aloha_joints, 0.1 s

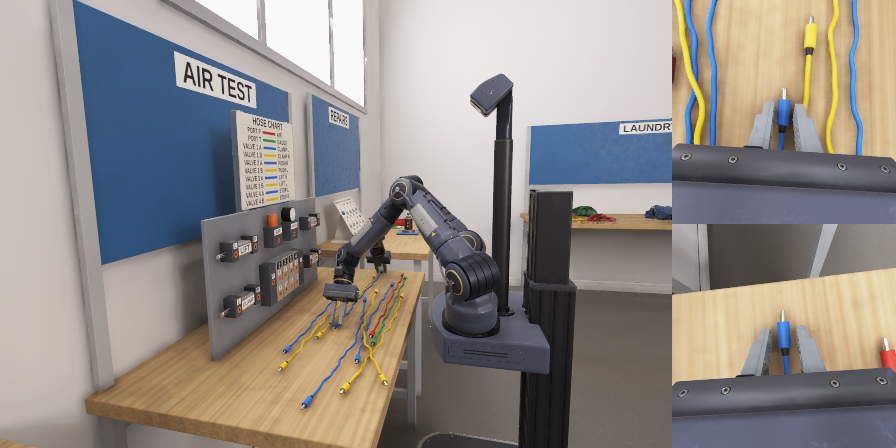R joints 11 44 -30 88 -52 35 103, 456 -576 17, -2 -57 -82, -100 3 1, 26. L joints -51 67 -39 89 -16 57 125, 476 112 21, 3 58 -82, 100 -3 1, 20. Torso joints 469. Base. Camera 98 1299 511, 30 -95 -14, -96 -29 -3
[-0.898, 1.167, -0.681, 1.560, -0.287, 0.995, 2.189, 0.18, 0.188, 0.763, -0.531, 1.533, -0.908, 0.609, 1.791, 0.24, 0.469, 0.000, 0.000, 0.000]

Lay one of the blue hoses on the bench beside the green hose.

[-0.907, 1.154, -0.682, 1.579, -0.286, 0.995, 2.189, 0.15, 0.188, 0.761, -0.531, 1.535, -0.908, 0.608, 1.791, 0.24, 0.469, 0.000, 0.000, 0.000]
